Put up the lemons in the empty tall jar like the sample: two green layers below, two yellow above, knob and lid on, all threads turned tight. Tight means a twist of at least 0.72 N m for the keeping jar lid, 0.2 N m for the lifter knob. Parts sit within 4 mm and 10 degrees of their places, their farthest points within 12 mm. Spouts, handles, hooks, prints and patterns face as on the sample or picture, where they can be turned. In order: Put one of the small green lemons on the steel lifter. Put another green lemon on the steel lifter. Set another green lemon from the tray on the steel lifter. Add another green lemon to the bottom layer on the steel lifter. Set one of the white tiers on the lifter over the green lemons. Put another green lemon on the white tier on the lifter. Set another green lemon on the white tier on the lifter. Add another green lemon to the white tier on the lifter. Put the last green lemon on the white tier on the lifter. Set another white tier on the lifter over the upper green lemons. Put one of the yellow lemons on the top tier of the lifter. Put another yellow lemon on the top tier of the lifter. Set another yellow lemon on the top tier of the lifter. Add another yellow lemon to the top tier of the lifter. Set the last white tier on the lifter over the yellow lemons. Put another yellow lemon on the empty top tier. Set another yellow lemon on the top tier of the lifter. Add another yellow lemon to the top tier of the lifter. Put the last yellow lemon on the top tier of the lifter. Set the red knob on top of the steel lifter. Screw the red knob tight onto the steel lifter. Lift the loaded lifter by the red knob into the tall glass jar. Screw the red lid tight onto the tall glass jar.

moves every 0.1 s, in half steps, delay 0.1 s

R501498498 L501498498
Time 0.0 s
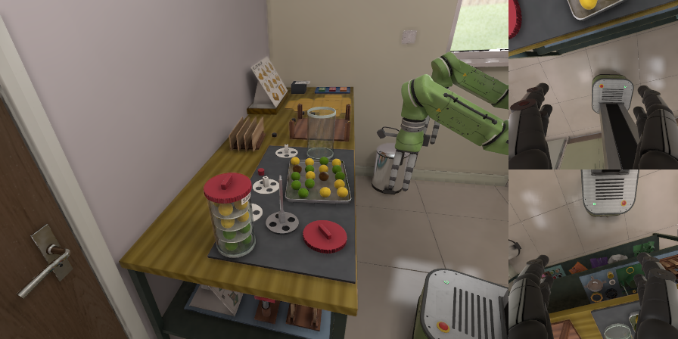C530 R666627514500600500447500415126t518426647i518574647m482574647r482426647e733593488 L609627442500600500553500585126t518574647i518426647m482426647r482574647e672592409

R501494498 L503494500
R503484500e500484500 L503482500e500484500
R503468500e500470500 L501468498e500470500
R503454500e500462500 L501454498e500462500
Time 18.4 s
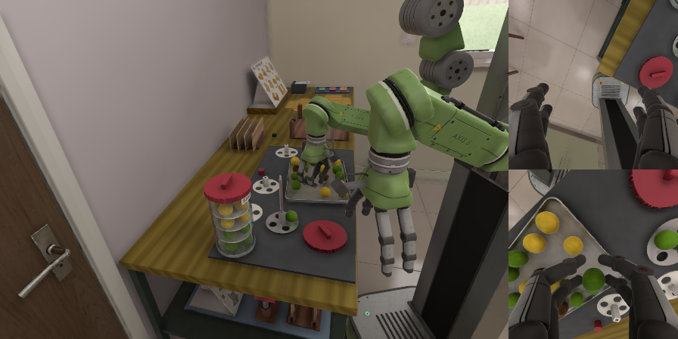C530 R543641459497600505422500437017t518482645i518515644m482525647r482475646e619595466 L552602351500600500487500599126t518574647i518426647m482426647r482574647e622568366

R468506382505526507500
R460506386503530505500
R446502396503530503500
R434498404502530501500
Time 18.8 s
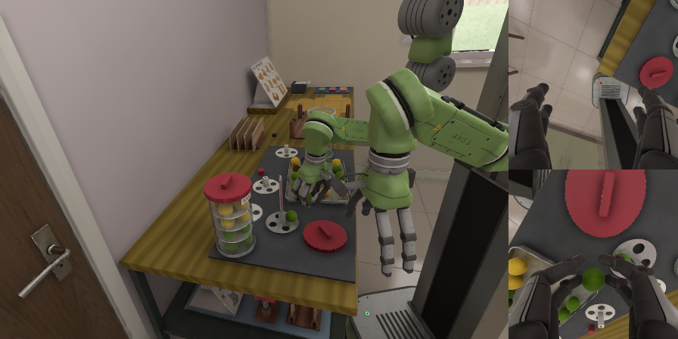C530 R535643434494599511412500453017t518482645i518515644m482525647r482475646e607596461 L552602351500600500487500599126t518574647i518426647m482426647r482574647e622568366

R432496425499524502500
R439498449496518499500
R458506475496510499500
R477518496497504500500
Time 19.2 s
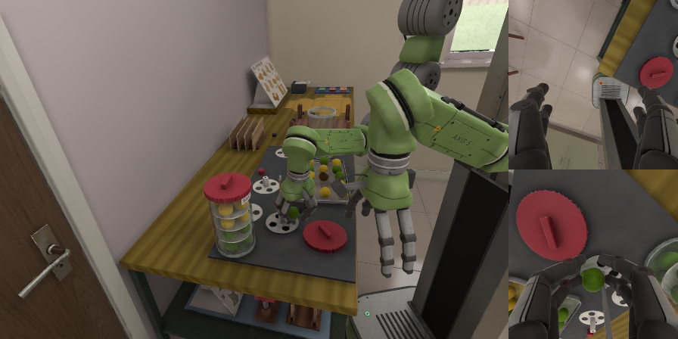C530 R521643417496599513405501470017t518482645i518515644m482525647r482475646e589591448 L552603351500600500487500599126t518574647i518426647m482426647r482574647e622568366

R491532511
R496542517
R497544516
R497536513
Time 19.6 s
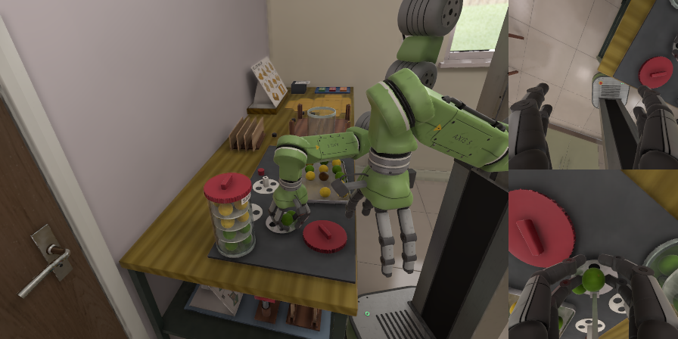C530 R518650418497599512404501472017t518482645i518515644m482525647r482475646e586592448 L552602351500600500487500599126t518574647i518426647m482426647r482574647e622568366

R499520507
hold
hold
hold
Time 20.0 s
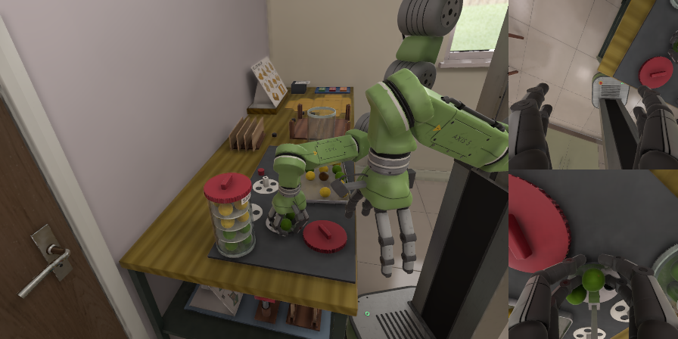C530 R517655419497599512404500472017t518482645i518515644m482525647r482475646e587593449 L552603351500600500487500599126t518574647i518426647m482426647r482574647e622568366

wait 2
Rt500499500i500502500m500491497r500509497
Rt500494501i500507502m500497499r500503499
Rt500489502i500514503m500504500r500496500
Rt500488501i500514502m500506500r500494500
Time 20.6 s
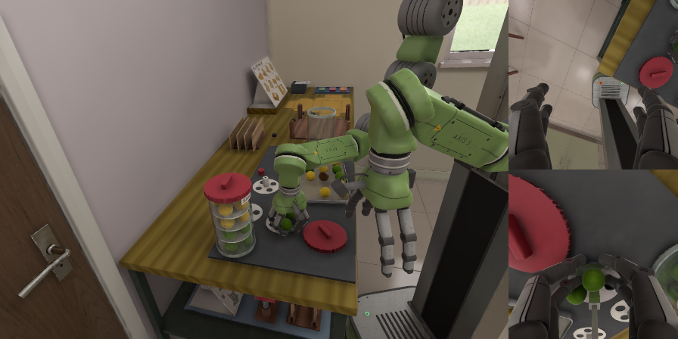C530 R517655419497599512404500472020t518481645i518517644m482525647r482475646e587593449 L552603351500600500487500599126t518574647i518426647m482426647r482574647e622568366

Rt500492501m500506500r500493500
Ri500505500r500496500
Rm500502500
hold
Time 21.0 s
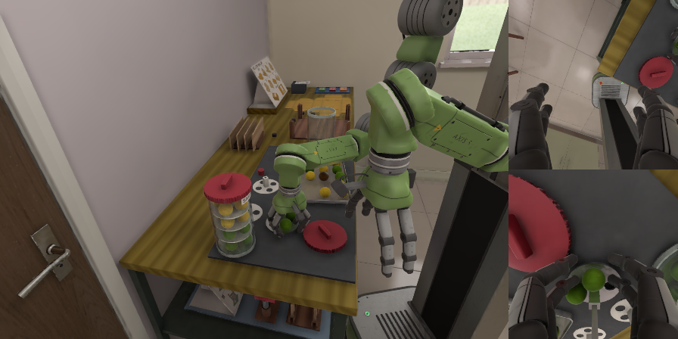C530 R517655419497599512404500472045t518469647i518530646m482531647r482469646e587593449 L552603351500600500487500599126t518574647i518426647m482426647r482574647e622568366

R501488498
R504470493
R505456488
R506448487
